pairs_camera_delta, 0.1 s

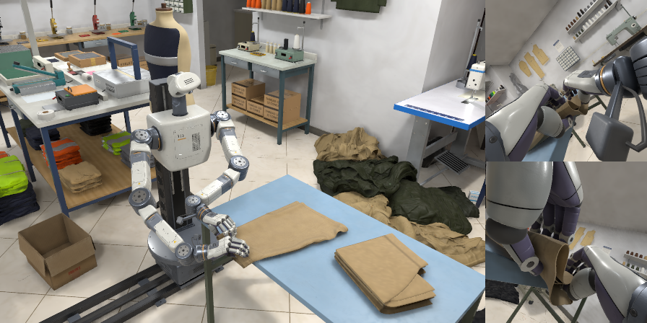R 6 349 1482, 87 44 21, 49 -77 -40, 8, tips 16 39 120, 21 59 123, 4 66 123, -12 63 122, -27 66 109. L -61 316 1542, 53 84 -9, -53 41 74, 8, tips 16 -39 121, 21 -60 123, 4 -63 124, -13 -61 122, -27 -63 109. Base. Camera 1725, 0 -89 -46

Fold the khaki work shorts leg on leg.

R: position x=-1 y=-3 z=-3 grip=+8 thumb thumb_x=-1 thumb_y=-8 thumb_z=+3 index index_x=+0 index_y=+2 index_z=+1 middle middle_x=+0 middle_y=-1 middle_z=+1 ring ring_x=+0 ring_y=-3 ring_z=+0 little little_x=+0 little_y=-2 little_z=+0 | L: position x=-1 y=-4 z=-1 grip=+5 thumb thumb_x=-1 thumb_y=+6 thumb_z=+2 index index_x=+0 index_y=-1 index_z=+1 middle middle_x=+0 middle_y=+1 middle_z=+1 ring ring_x=+0 ring_y=+2 ring_z=+0 little little_x=+0 little_y=+2 little_z=+0 | base forward=+0 left=+0 turn_left=+0.0
